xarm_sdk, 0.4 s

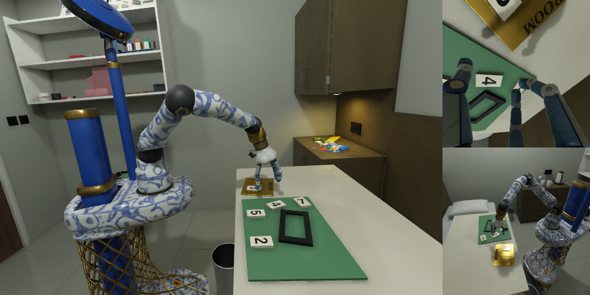R 574 -107 102, 35 -7 -94, 93 -8 35, 60, tips 0 -86 145, 11 7 147, -12 6 147. Base. Camera 225 -896 462, 15 96 -24, 98 -17 -8
arm.set_servo_cartesian([574.0, -107.0, 102.2, 159.5, 2.2, 84.5])
arm.set_gripper_position(357)
arm.move_thumb(0.0, -86.4, 145.4)
arm.move_index(11.4, 7.1, 146.9)
arm.move_middle(-12.1, 6.5, 147.0)
base.move(0.0, 0.0, 0.0)

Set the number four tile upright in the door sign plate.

arm.set_servo_cartesian([586.6, -162.4, 65.0, 178.5, 0.8, 98.7])
arm.set_gripper_position(358)
arm.move_index(11.5, 7.7, 147.1)
arm.move_middle(-12.0, 6.4, 146.9)
base.move(0.0, -0.1, 0.0)
